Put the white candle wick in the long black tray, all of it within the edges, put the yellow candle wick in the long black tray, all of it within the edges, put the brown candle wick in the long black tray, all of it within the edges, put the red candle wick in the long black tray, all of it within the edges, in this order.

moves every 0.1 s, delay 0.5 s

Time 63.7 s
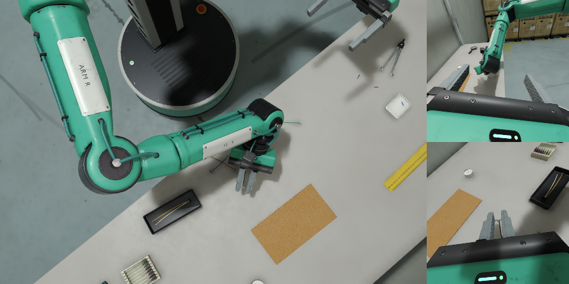C583 R519732245476559423405500530014e452659259 L563671330427520434440527575110e582727427

R466499489500519500500e490491497
R465499488500519500500e488494497
R464500489500519500500e487493497
R463502488500518500500e485495497
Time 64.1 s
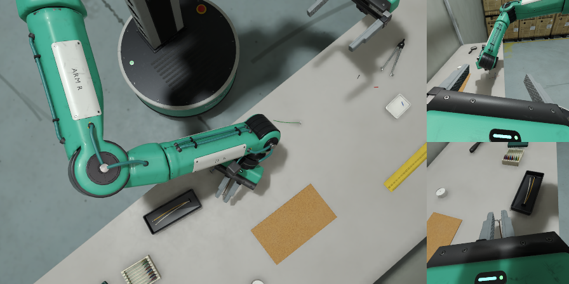C583 R507732240457559431415500553014e449658258 L563671330427520434440527575110e582727427

R464504488500518500500e484502497
R468507490500516500500e485507498 Le500499499
R475509493500512500500
R486505496499507500500
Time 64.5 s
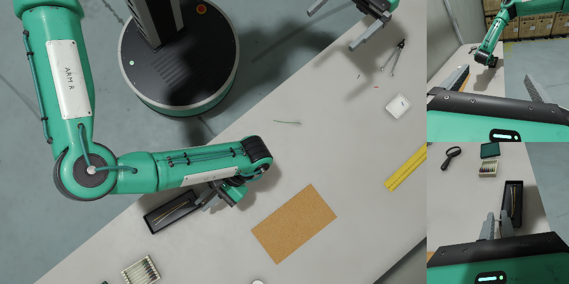C583 R491732235438559448435500576014e442653256 L563671330427520434440527575110e582727427

R495502500
R500499501500500500500
hold
hold
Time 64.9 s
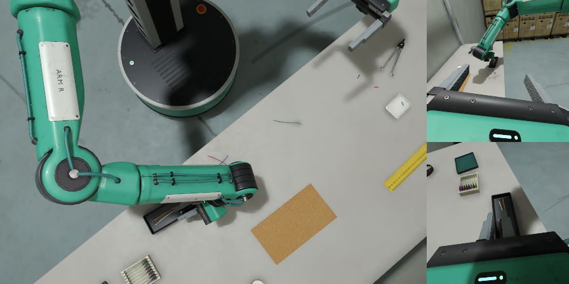C583 R478734230428559463454500589014e437654256 L563671330427520435440527575110e582727426

R484502495
R471507489
R469516489
R477522492
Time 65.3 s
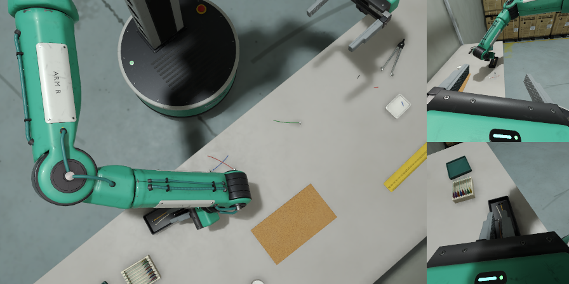C583 R475736229426559467459500591014e435655255 L563671330427520434440527575110e582727427

R488522496
R496517499
R500509501
hold
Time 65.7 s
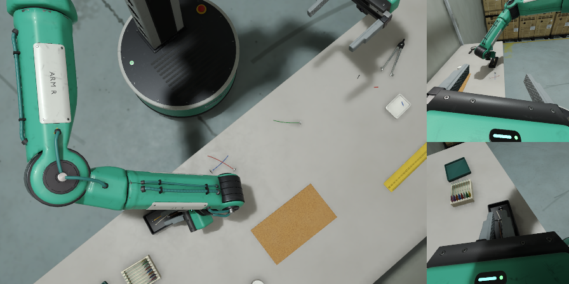C583 R469737227426559467459500591014e430656255 L563671330427520435440527575110e582727427

hold
hold
hold
hold
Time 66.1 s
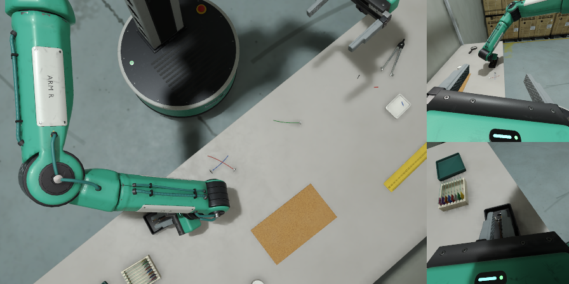C583 R463746224426559467459500591014e428660255 L563671329427520434440527575110e582727427

R501499501
Re506498500
hold
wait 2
R500499501500500500510
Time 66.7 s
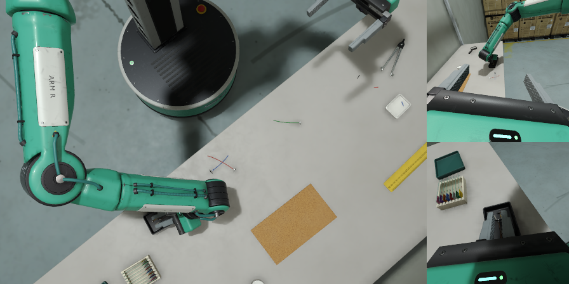C583 R463747224426559467459500591014e428661255 L563671329427520435440527575110e582727427

R500499501500500500505
hold
hold
hold
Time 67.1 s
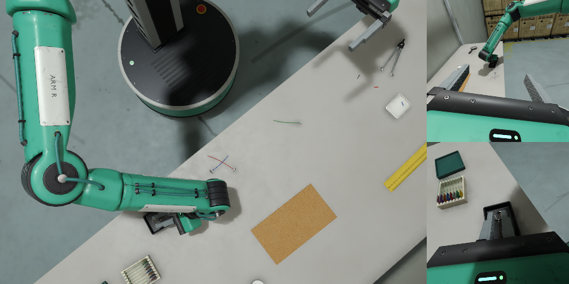C583 R463747224426559467459500591014e429660255 L563671329427520434440527575110e582727427

hold
hold
hold
hold
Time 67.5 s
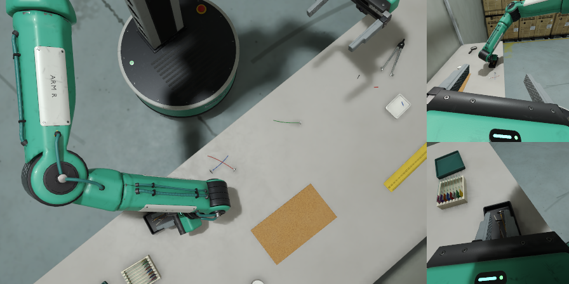C583 R463747224426559467459500591024e429660255 L563671329427520434440527575110e582727427

hold
hold
hold
hold
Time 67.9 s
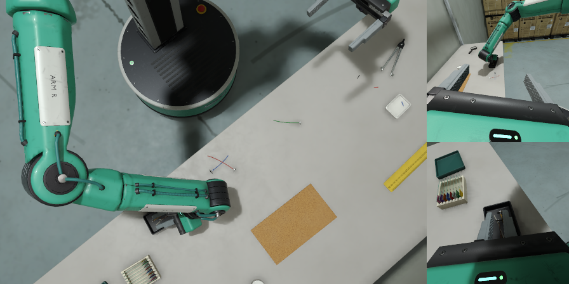C583 R463747224426559467459500591019e429660255 L563671329427520434440527575110e582727427

hold
hold
hold
hold
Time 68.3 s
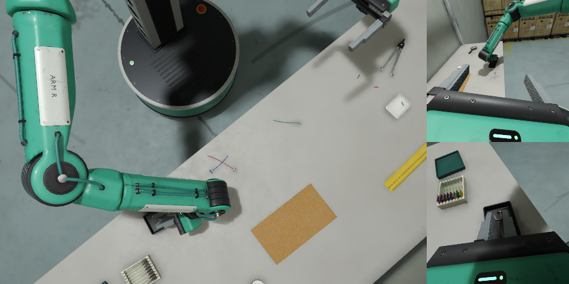C583 R463747224426559467459500591019e429660255 L563671329427520434440527575110e582727427

hold
hold
R501482502500498500500
R503467503500496500500
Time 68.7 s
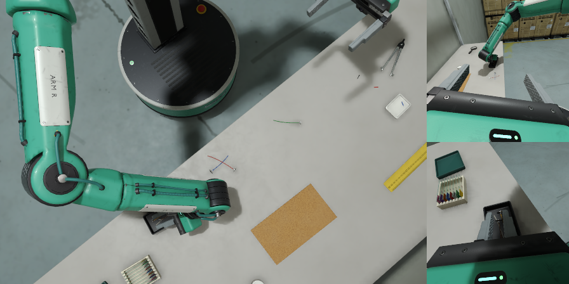C583 R463747224426559467459500591019e429660255 L563671329427520434440527575110e582727427

R507465505500490500500
R510474508500483500519
R514481510500480500500
R517487511500480500500
R518492512500480501500e506488499
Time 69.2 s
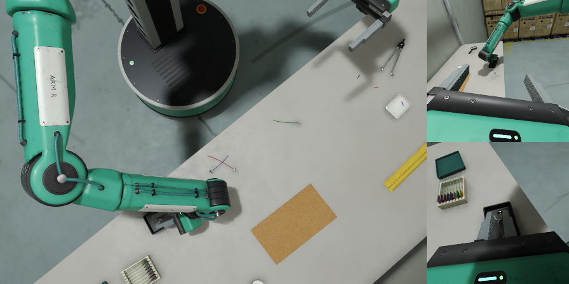C583 R464742224427559466457500590019e426656255 L563671329427520435440527575110e582727427

R519495513500480500500
R519496513500480500500
R518499513500481500500
R517499513500480500500
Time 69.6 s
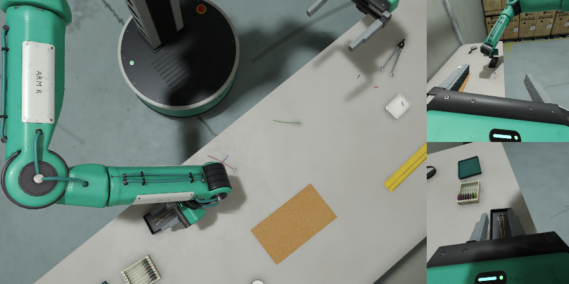C583 R469732228437559449437500578038e424650254 L563671330427520434440527575110e582727427

R518499513500480500500
R518499513500480500500
R518500513501480500500e498501500
R518500512501480499500e492507500
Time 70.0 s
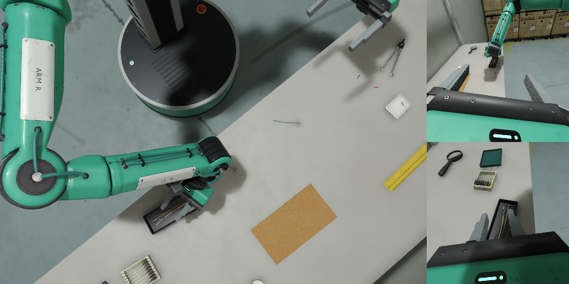C583 R476731232452559434419500559038e425647255 L563671329427520435440527575110e582727427

R517500512500480499500e487511499
R517499512500480500500e486510499
R517499513500480500500e485511500 Le501501497
R517499513500480500500e484512501
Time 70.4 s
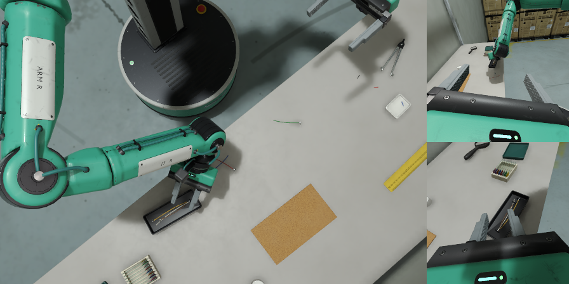C583 R485731238476558422404500529038e426645255 L563671330427520435440527575110e582727427

R518500513500480499500e487508501
R518500513500480499500e485508501
R518500514500479500500e485506501
R518500513500479500500
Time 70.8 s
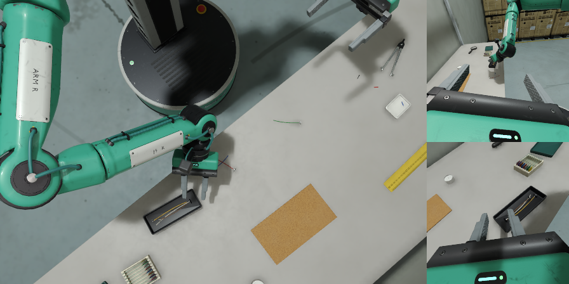C583 R492731243499559419400500500038e420649255 L563671330427520434440527575110e582727426

R518502514501480500500
R518504514501480500500e488507502
R518506514500480499500e486511502
R516509513500480499500
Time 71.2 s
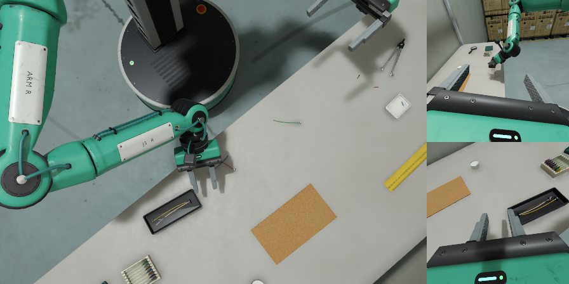C583 R499731247520559422403500475038e416652255 L563671330427520434440527575110e581727427

R516512513500480499500
R515515512500480500500
R513519511501480500500e495509502
R511521509501484500500e492518503
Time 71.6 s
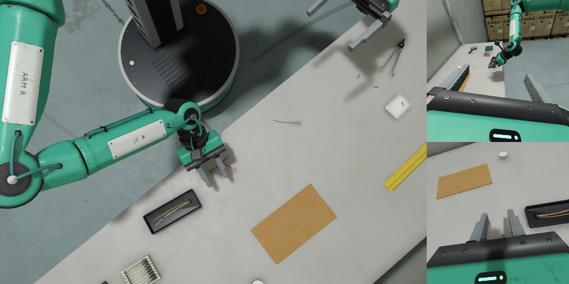C583 R507732253542559431415499447038e411653255 L563671330427520435440527575110e581727427

R508521507500489500500e497518502
R504513505e503511501
Re502503500
hold
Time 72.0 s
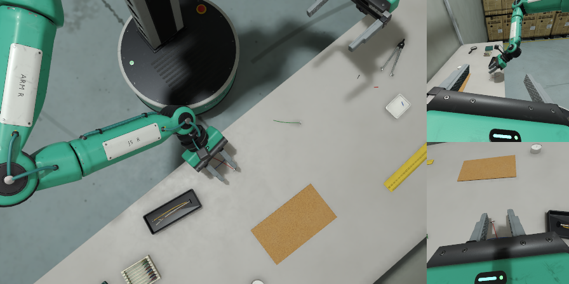C583 R514737258560559446434499425038e408656256 L563671329427520434440527575110e582727427

hold
hold
R501501499
R503503498500501500500
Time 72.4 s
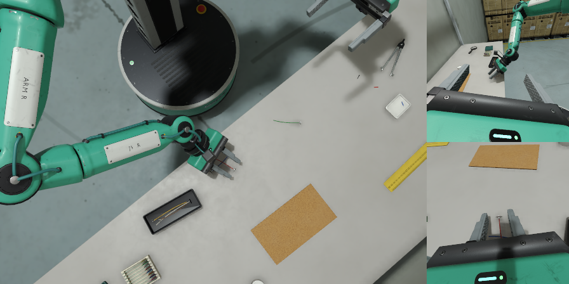C583 R518745261568559457447500415038e407662257 L563671329427520434440527575110e582727427

R504503498500502499500
R503503499500503499500
R502503499
R503503498500502500500
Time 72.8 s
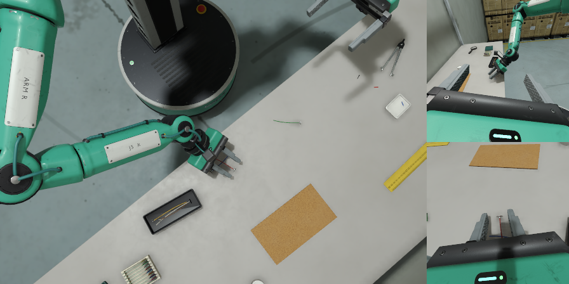C583 R518745261568559457447500415038e407662257 L563671329427520434440527575110e581727427

R503502498500502500500
R503503499
R501503500
R500503501
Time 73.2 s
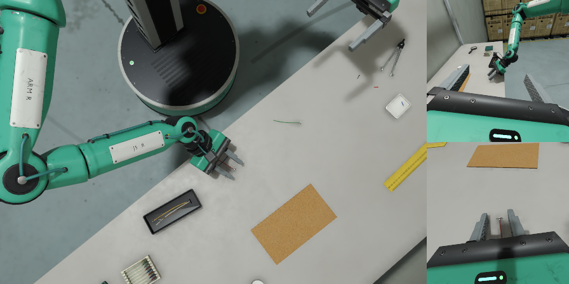C583 R519747260567559455445500417038e409664257 L563671329427520434440527575110e581727427

R499503501
R499503501
R499504500
R499499501
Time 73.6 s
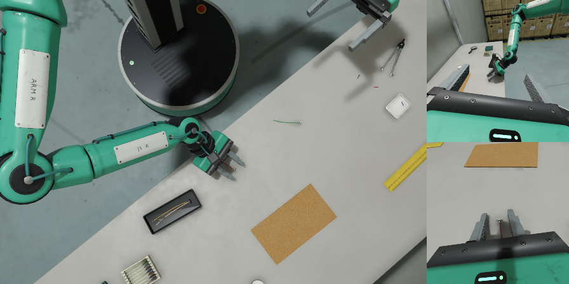C583 R521749259567559454443500418038e411665257 L563671329427520434440527575110e582727427

hold
hold
hold
hold
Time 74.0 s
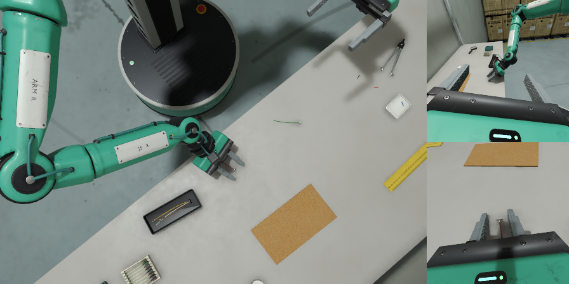C583 R521749259567558454443500418038e411666257 L563671330427520434440527575110e581727427

hold
R499498500
R500497500500501500473
R500497501
hold
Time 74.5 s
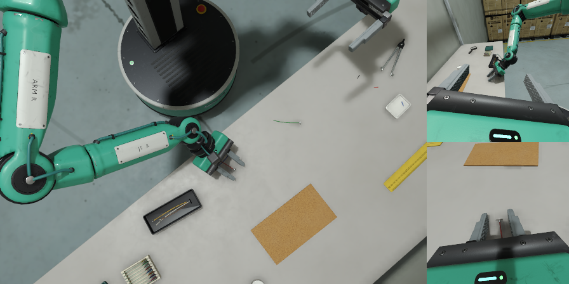C583 R521749259567559454443500418038e411666257 L563671329427520435440527575110e582727427

hold
hold
hold
hold
hold
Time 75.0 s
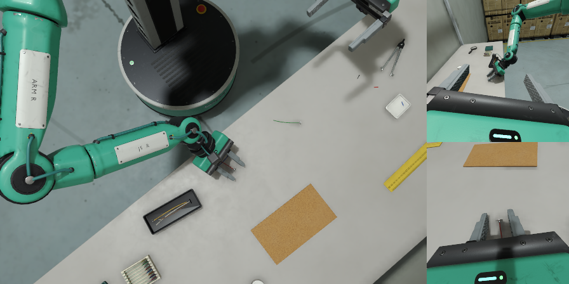C583 R521749259566559454442500418038e411665257 L563671329427520434440527575110e582727427

R499497501
R499491501500500500497
R499482500
R494472497
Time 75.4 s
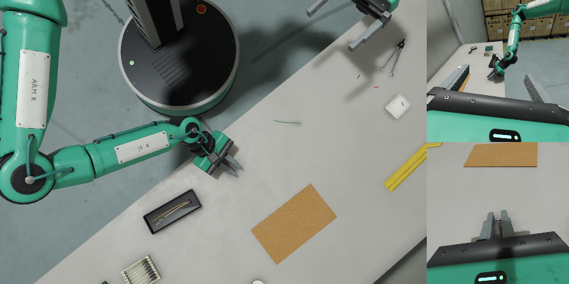C583 R521749259566559454443500418014e411665257 L563671329427520434440527575110e581727427

R489467494
R490477496
R496491499
hold
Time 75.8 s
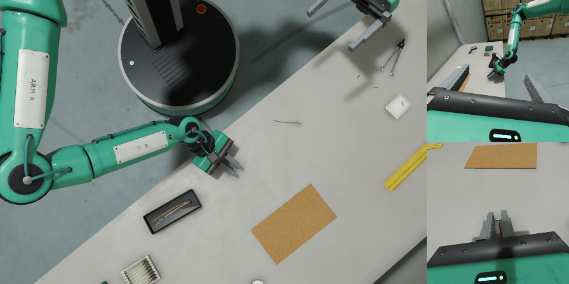C583 R520745259566559454442501418014e410663257 L563671329427520434440527575110e581727427

hold
hold
R495496498500506501500
R490494495501512503500
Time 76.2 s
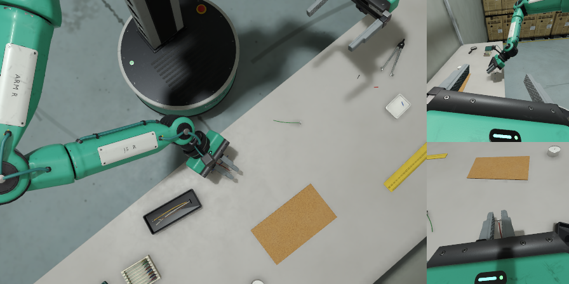C583 R517736257566559454443500418014e404657257 L563671330427520434440527575110e581727427

R487493493502517503500
R487494492503518503500e511496498
R486495492503519503500e512497498
R486495492503519503500e511498498
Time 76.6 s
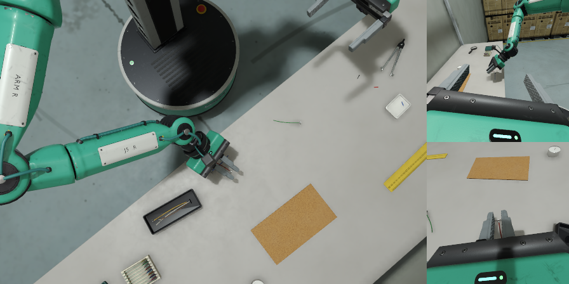C583 R517736256565559452440500420014e405657257 L563671329427520434440527575110e581727427

R486496493503519503500e512499498
R487497493503519502500
R487496492502519502500
R487497493502519501500
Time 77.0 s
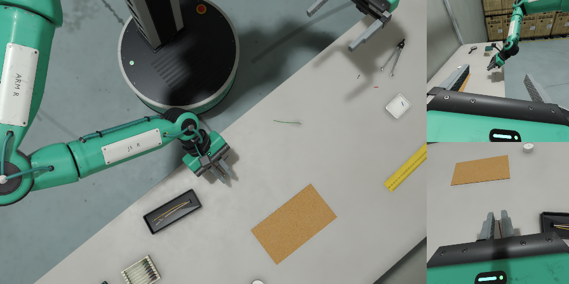C583 R511734253548564440422500438014e408655256 L563671329427520434440527575110e581727427

R486498493502520501500
R486498493502520501500
R487498494501519501500
R487498494501519501500
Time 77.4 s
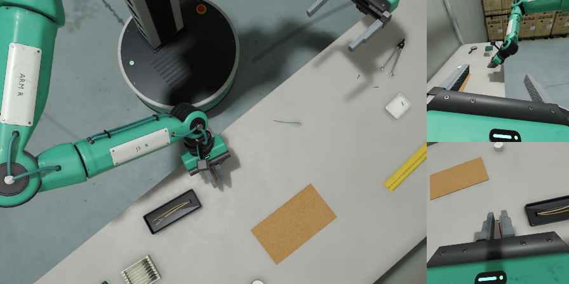C583 R506733249528568433408500461014e411656256 L563671329427520434440527575110e582727427

R487498493500519500500
R487499493500519500500
R486499494500519500500
R487499494499519500500e511503500
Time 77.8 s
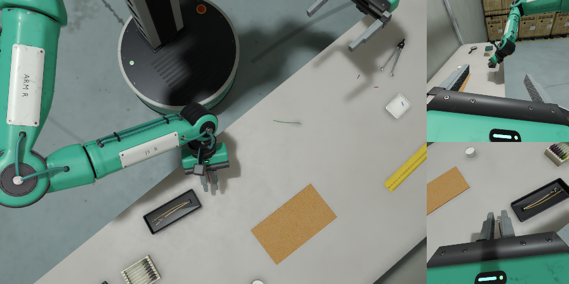C583 R501732247510571430401500486014e414657255 L563671329427520434440527575110e582727427

R487498494499519501500
R487498494498519501500
R487499494498519501500
R487500495498519501500
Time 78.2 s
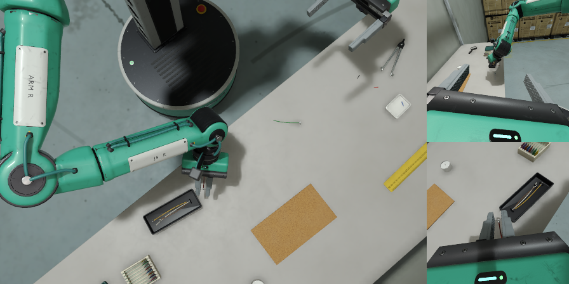C583 R495732244490571430401500514014e417659255 L563671330427520434440527575110e582727427

R486500495498519501500
R486500494497519502500e512500500
R487500494497519502500e517491499
R487500494497519502500e518483498
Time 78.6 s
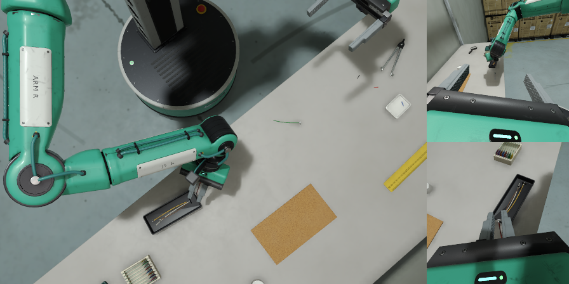C583 R490732241471570435409500541014e421660255 L563671330427520434440527575110e581727427

R486501494498519503500e519485499
R486501494498519503500e520487500
R486502494498519503500e517491501
R486504495498518503500e516494501 Le500500499
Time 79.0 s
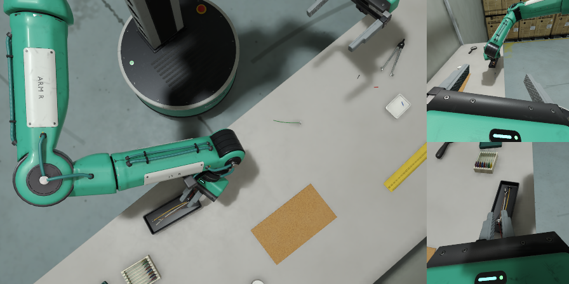C583 R484733238450567445426500567014e426661255 L563671329427520434440527575110e581727427

R488505496498515503500e515496501
R492504496498512503500e512502501
R495501498499507502500e507502501
hold
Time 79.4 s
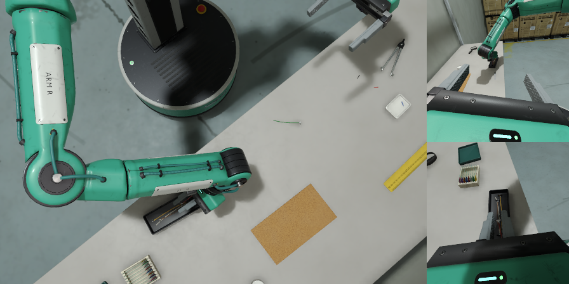C583 R479733235435563457445499583014e431656255 L563671329427520434440527575110e581727427

R499499501
hold
hold
hold
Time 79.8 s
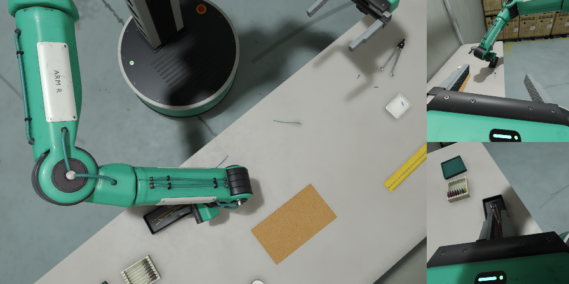C583 R474736233425559471464499593014e436654256 L563671329427520435440527575110e582727427

R488502493
R477507486
R476516486
R484522491500501499500
R492522496
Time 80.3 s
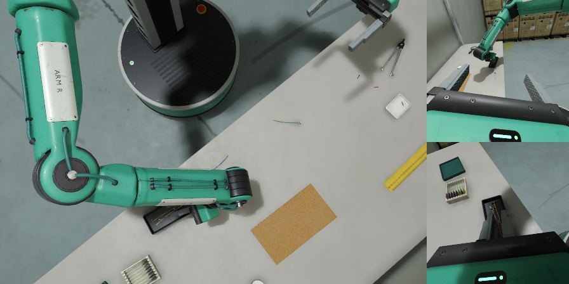C583 R474736233425559471464499593014e436654256 L563671330427520434440527575110e582727427

R498516499
R500508501
hold
R499499501
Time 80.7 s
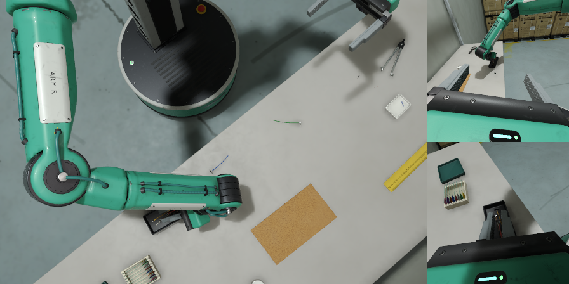C583 R467741228425559471464499593014e431657255 L563671330427520434440527575110e582727427

hold
hold
hold
R500499501500500500510
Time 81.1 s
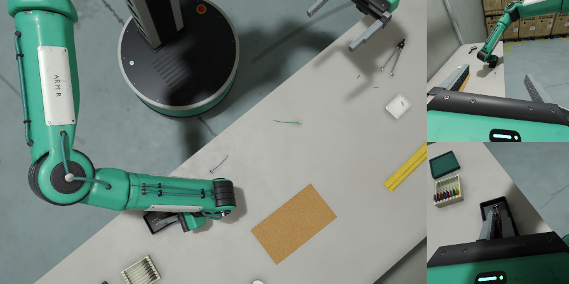C583 R466747227425559472464500593014e432660256 L563671329427520434440527575110e582727427

R500499501500500500505
hold
R499499501
hold
hold
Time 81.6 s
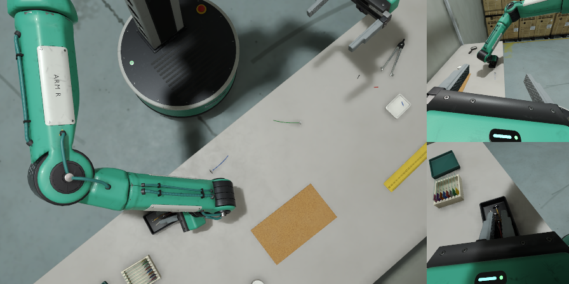C583 R466747227425560472464500593014e432660256 L563671329427520435440527575110e582727427

R500497501
R500483502e499489499
R499469504e494480498
R496461513500500500500
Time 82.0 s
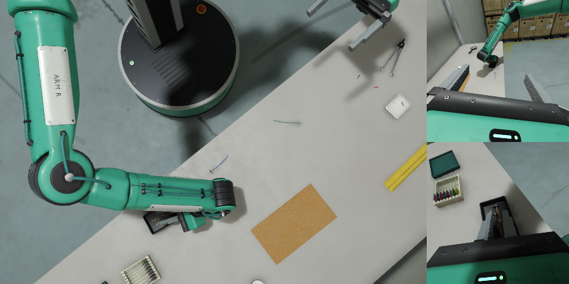C583 R466747227425560472464499593019e432660256 L563671329427520434440527575110e582727427

R492463525
R488470535
R485477541500500500540e484485499
R484482544500500501540e492479500 Le502501498
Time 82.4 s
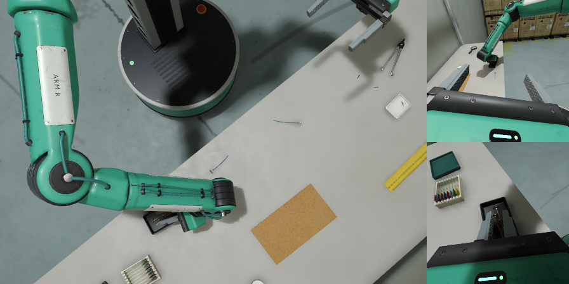C583 R466744227425560472464499593019e431658255 L563671329427520435440527575110e581727427

R484484545501501501540e498480501
R485485546501501501530e495486501 Le501500498
R485486545e498487501
R486487538500501500500e502484501
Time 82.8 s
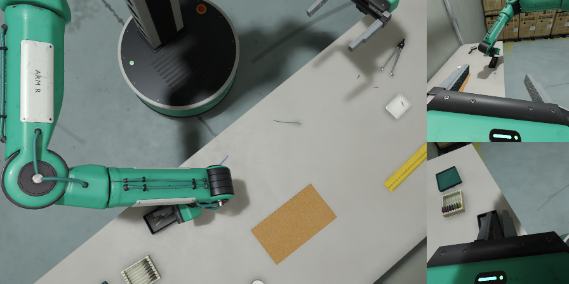C583 R462729238425560471464500593019e421648255 L563671330427520434440527575110e581726427

R489491530e503491501
R494494518e501495500
hold
hold
